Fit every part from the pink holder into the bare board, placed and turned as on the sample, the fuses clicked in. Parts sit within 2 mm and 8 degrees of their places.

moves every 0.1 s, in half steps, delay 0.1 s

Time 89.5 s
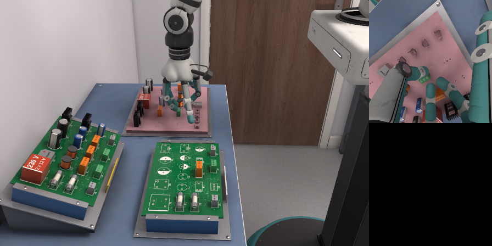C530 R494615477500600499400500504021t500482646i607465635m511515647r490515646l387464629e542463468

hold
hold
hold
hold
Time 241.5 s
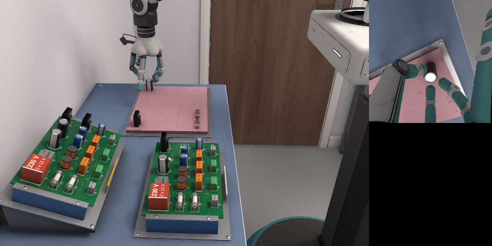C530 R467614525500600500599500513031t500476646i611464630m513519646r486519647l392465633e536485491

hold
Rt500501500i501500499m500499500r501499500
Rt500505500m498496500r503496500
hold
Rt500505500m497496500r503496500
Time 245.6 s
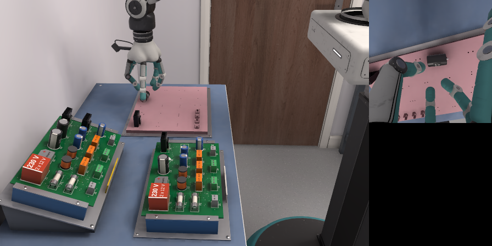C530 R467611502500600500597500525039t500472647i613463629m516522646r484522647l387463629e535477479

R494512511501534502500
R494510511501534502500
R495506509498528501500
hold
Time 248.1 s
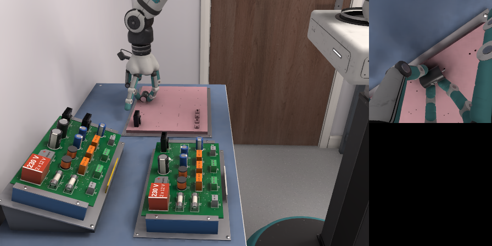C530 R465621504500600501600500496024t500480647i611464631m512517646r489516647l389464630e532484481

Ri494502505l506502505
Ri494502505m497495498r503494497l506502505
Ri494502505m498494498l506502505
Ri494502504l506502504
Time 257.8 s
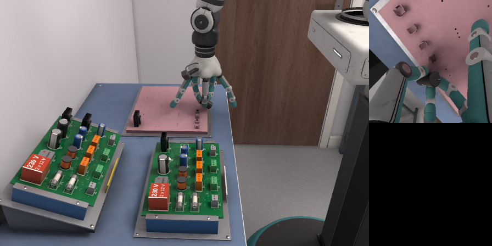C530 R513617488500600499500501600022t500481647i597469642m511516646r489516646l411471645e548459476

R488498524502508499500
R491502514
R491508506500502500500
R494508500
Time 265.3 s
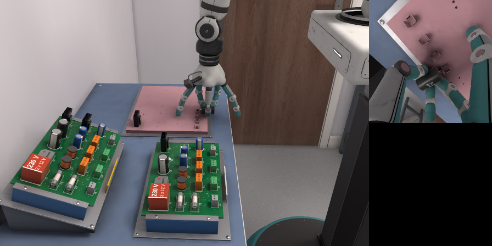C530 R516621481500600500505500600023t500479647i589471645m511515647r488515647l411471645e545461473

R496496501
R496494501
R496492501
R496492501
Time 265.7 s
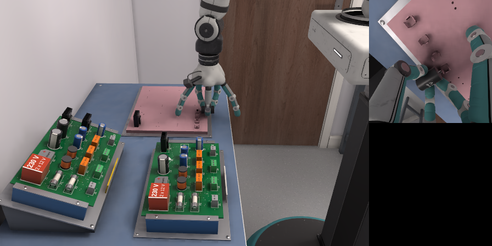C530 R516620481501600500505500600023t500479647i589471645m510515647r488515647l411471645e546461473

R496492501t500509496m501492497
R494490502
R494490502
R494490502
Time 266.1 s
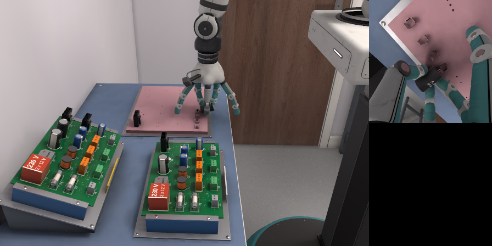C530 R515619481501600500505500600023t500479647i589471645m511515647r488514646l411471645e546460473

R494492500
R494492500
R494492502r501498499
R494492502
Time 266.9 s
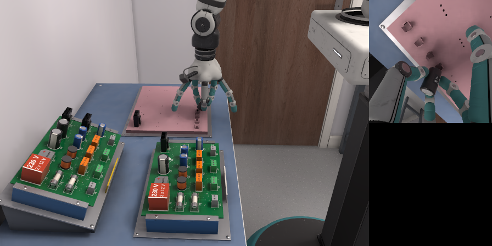C530 R513617481500600500505500600021t500482645i589471645m514516647r489513646l411471645e547459472

hold
R498498501m494490495
R496496501
R494496500
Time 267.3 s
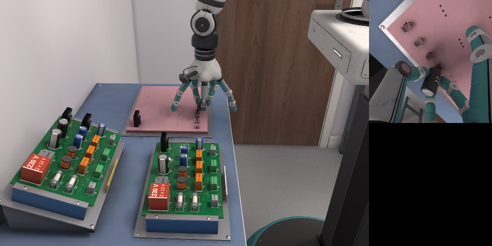C530 R513617481500600500505500600021t500482645i589471645m513516647r490513645l411471645e547459472

R494496500r502500500
R494498500
R494498500
R494498500
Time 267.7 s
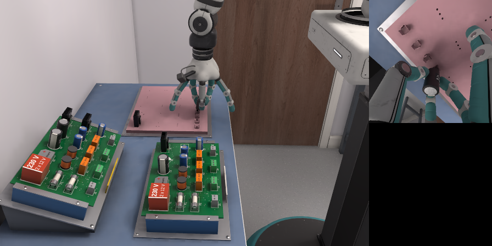C530 R511617481500600500505500600020t500482645i589471645m512516647r491514646l411471645e547459472

R494498500
R494498500
R494498502t500506497m496489494r500501500
R494498502
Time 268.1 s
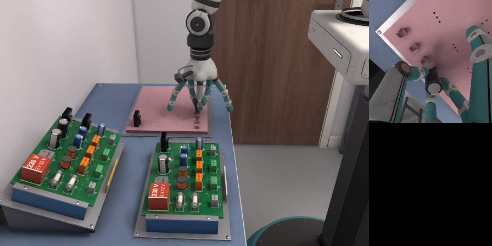C530 R509617481500600500505500600020t500482645i589471645m511516647r491514646l411471645e546459471

hold
R500500500m497491495r502495497
hold
Rt500503499i500499500m497493496r500498500
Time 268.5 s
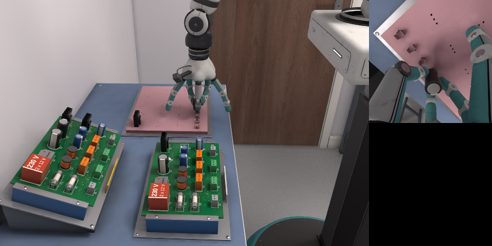C530 R509617481500600500505500600020t500481645i589471645m512515647r491513645l411471645e546460471

Ri502499499r499500501l498499499
Rt500504498i503499499m497492496
R503496501r501500500
R503492501m497494497r502498499
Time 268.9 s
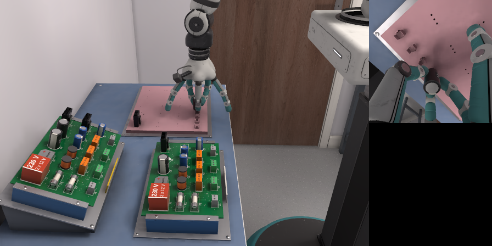C530 R509616481500600500505500600020t500480646i592470644m512515646r491513646l409470644e546460471

R503488501
R501488502t500505498m497493497r500499499l499500500
R497490503500498500500
R490494508500496500500i499500500
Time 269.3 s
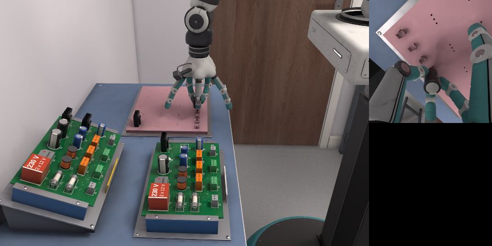C530 R508615482500600500504500600020t500480646i592470644m512515647r491513645l408470644e548458471

R484498513500492500500l501500500
R477500518500488500500t500506497m496493496
R470498522499486503500
R465498527499486503500i499500501l501500501
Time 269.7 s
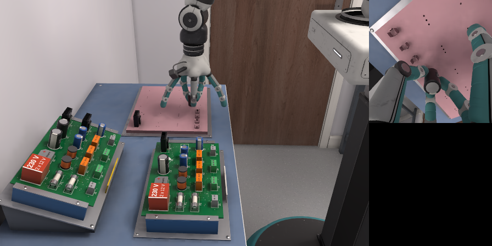C530 R503614485500600500496500600020t500481646i591470644m511515647r491513645l409470644e546460473

R460498531500484500500
R457498532500480500500
R455498533501480502500
R456498535501480502500
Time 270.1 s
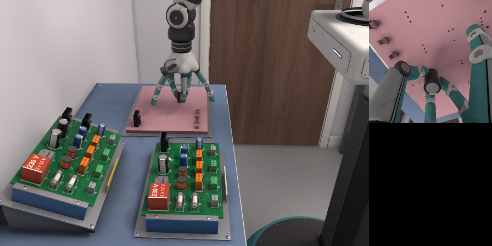C530 R493614492499600499483500598020t500481646i590470645m511515647r491513645l410470645e544464476

R457500534500480500500
R455502533500480500500
R455504533501480502500
R455504533501482502500
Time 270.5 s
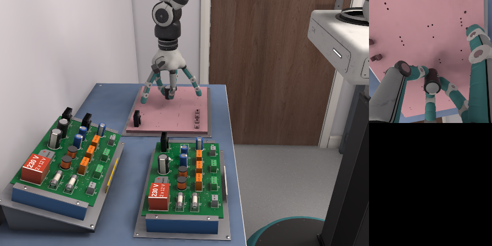C530 R483615499499600499468500595020t500481646i590470645m511515647r491513645l410470645e540470479

R457504532501482502500r502499499
R457504532501480502500
R459504531500482500500
R463506527500484500500
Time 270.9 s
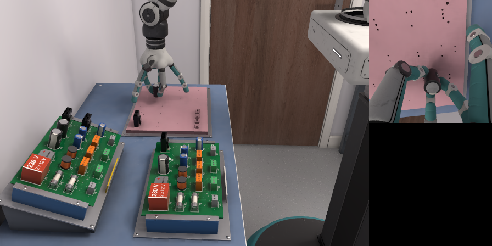C530 R473616506499600499455500589020t500481646i590470645m511515647r491513645l410470645e536477482

R468506523499486503500
R473504519499488503500l501501500
R482500515500492500500i499501500
R489500511500494500500m496492496
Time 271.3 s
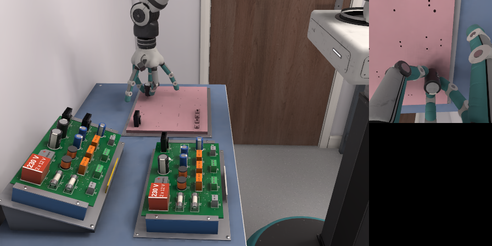C530 R467618510499600498447501585020t500481646i590471645m511515647r491513645l411471645e534482485

Rr502498499
hold
hold
Rt500506497
hold
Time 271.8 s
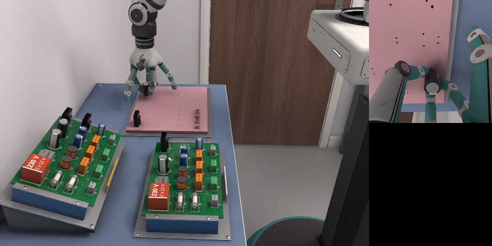C530 R466618511499600498446501584020t500481646i589471645m511515647r491513645l411471645e534483485

R502500499500504500500
R502504499498508501500
R502502499498510501500
R503500501498508501500
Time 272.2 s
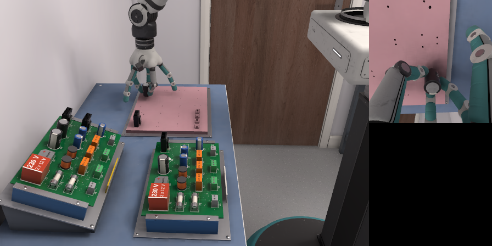C530 R466619511499600498450501586020t500481646i589471645m511515647r491513645l411471645e534484485

hold
R502502499500502500500
hold
R502502499
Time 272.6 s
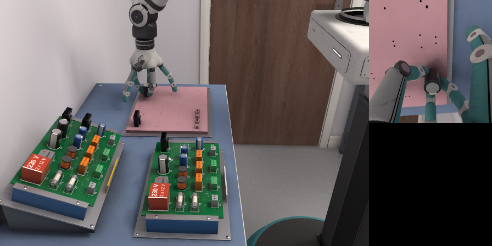C530 R466619511499600497452502588020t500481646i589471645m511515647r491513645l411471645e534484485

R502504499
R502504499
hold
hold
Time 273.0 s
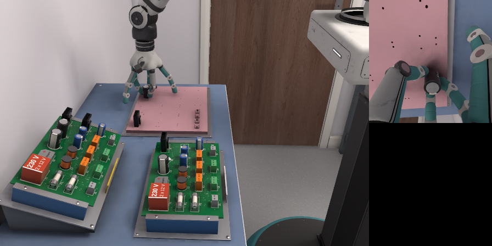C530 R466620511499600497452502588020t500481646i589471645m511515647r491513645l411471645e533485485

R503500501
Rt500505498m496494497
R503500501t500502499m499498499r501500500
Rt500499500m501500500r500501500
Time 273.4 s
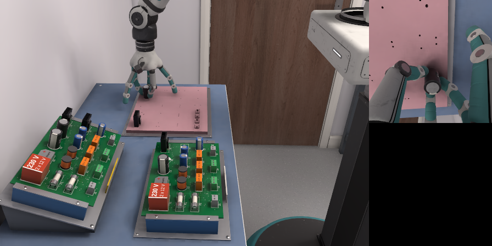C530 R466621511499600497452502588020t500481646i589471645m511515647r491513645l411471645e533485485

Rm501500500r499501500
Rt500499500m500501500
Rt500499500m500501500r499501500
Rt500497499m502503499r498503500
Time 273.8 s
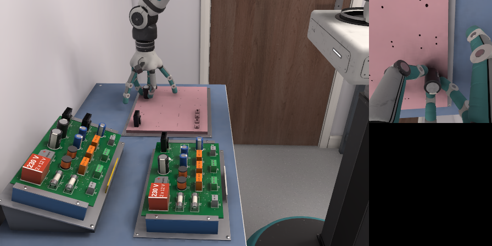C530 R466621511499600497452502588023t500479646i589471645m512517647r490514645l411471645e533485486

Rr498503500
Rt500497500i509497495m502503500r497504501l491497495
Rt500499501i513496492r497504501l484495491
Rt500499501i513496492r497504501l484495491
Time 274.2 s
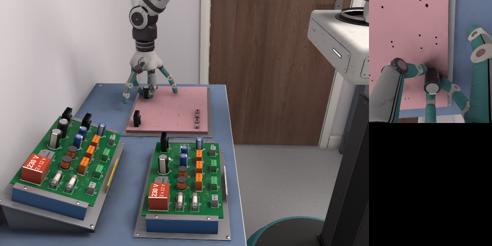C530 R466621511499600497452502588031t500475646i596469642m514520647r488518646l404469641e533485486

Ri512496492l486495490
Ri509497494l491497492
Ri507497495l496498496
Ri506498495
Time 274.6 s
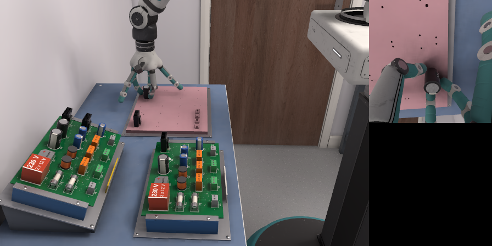C530 R466621511499600497452502588033t500475646i608465633m514520647r486520646l392465634e533485486

Rl495498495
Ri503499497
R502496499
R502492499l498499498
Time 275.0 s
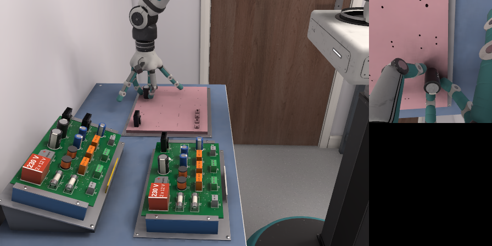C530 R466621511499600497452502588033t500475646i612464630m514520647r486520646l391464633e533485486

R502486499l498499498
R502480499
R502468499l496499496
R502458499500496500500t500501500m499499500r500499500
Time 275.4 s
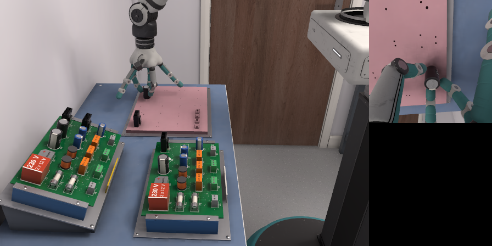C530 R466616511498600497452502588033t500475646i613463629m514520647r486520646l392464633e535482485

R500452500500478500500t500502499i499500501m498498499
R500456500502458499500t500505498i495501504m497495498r502496499l499500499
R502472499502444499500t500499500i500500501m500499500r500501500l496499496
R502490499502438499500t500502499i500500501m499498499r501498499l497499497
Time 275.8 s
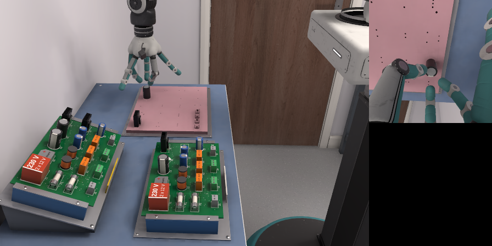C530 R466608511499600498429501571027t500478645i610464631m512517646r487518646l392465634e537477484

R500500500502438499500t500498502i503499498m501502501r500501501l498499498
R499506498502440499500t500499501r500500501l498499498
R501508497502440499500t500499501
R502506499502442499500
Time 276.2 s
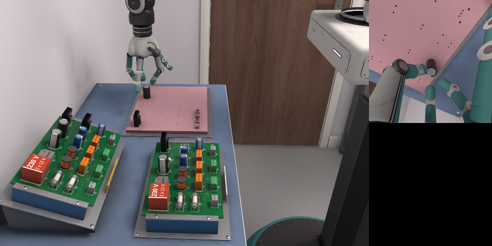C530 R466609510501600499405501532030t500476646i613463629m513518646r486519647l393465634e536478483

R500504500501452502500
R499504498501466502500
R502502499500482500500
R502498499500494500500
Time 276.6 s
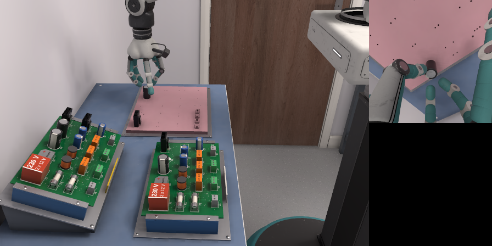C530 R466610510500600500400500505030t500477646i613463629m513519646r486519647l393465634e536479483

hold
hold
R502510499
R502522499
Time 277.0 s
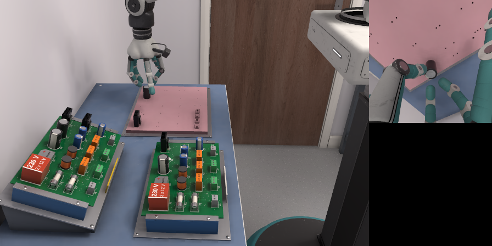C530 R466611510500600500400500505030t500477646i613463629m513519646r486519647l393465634e535479483

R502524499
R502520499
hold
R503502501
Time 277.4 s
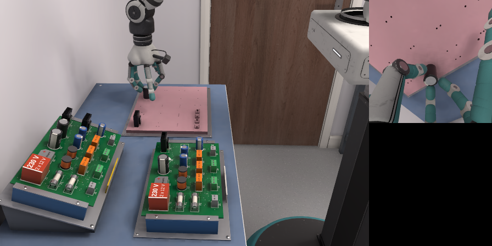C530 R466616510500600500400500505030t500477646i613463629m513519647r486519647l393465634e534482484

Rt500501500m499499500r501498500l495499495
Rt500505500m497496500r503496500
R502498499r503496500
Rt500505500m497496500r503495500
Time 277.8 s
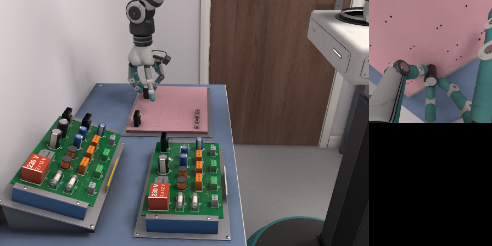C530 R466616510500600500400500505024t500480647i613463629m512516647r488516647l392465634e534482484

Rt500499500m500499500r503495500
Rt500501499m499498499r501499499
Rt500507497i498501502m496495497r504496497l496499497
Rt500513494i495502505m494492495r505494495l501500500
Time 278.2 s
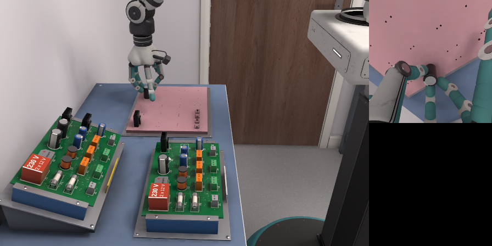C530 R466616510500600500400500505021t500480647i613463629m511515647r490514647l391465633e534482484

Rt500511494i494502505l504501503
Rt500510495i494502505r505493495l506502505
Ri494502505l506502505
Ri494502505l506502505
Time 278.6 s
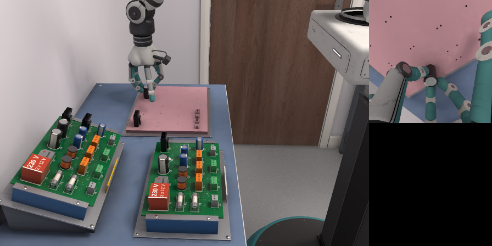C530 R466616510500600500400500505020t500482646i606465635m511515647r490514646l395466636e534482484

Ri494502505r504493496l506502504
R502494499
R502478495
R506460487l503501502
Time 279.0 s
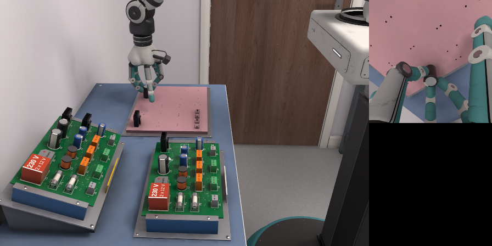C530 R466614510500600500400500505020t500482646i600467640m510515646r490514646l402468641e535481483

R510448460l504501502
R518448431
R520460408500498500500
R523472399m495491495l503501501
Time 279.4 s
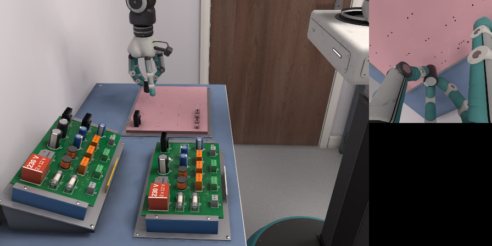C530 R469604497500600500400500504020t500482646i600468640m510515646r490514646l406469643e539470476

R524480396
R524482396498498501500l504501502
R524484396t500511494
R524484396
